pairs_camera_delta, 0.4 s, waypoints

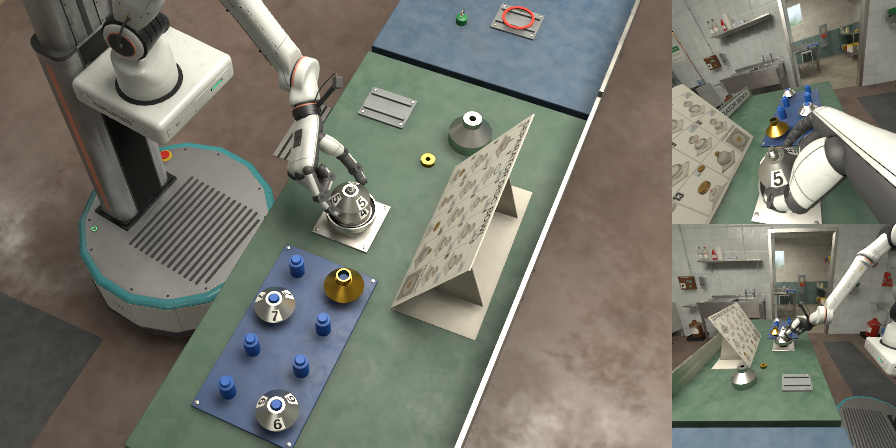R 25 -66 1938, 66 70 29, -54 70 -47, 55, tips 21 15 177, 21 118 178, 9 64 90, -14 61 80, -31 59 73. Base. Camera 1671, -2 -56 -83

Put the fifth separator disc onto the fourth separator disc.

position x=+2 y=+15 z=+21 rotation rx=+0.0 ry=+0.1 rz=+0.0 grip=-15 thumb thumb_x=+0 thumb_y=+11 thumb_z=-1 index index_x=+1 index_y=-11 index_z=-1 middle middle_x=+0 middle_y=+0 middle_z=+0 ring ring_x=+0 ring_y=+0 ring_z=-1 little little_x=+0 little_y=+0 little_z=-1
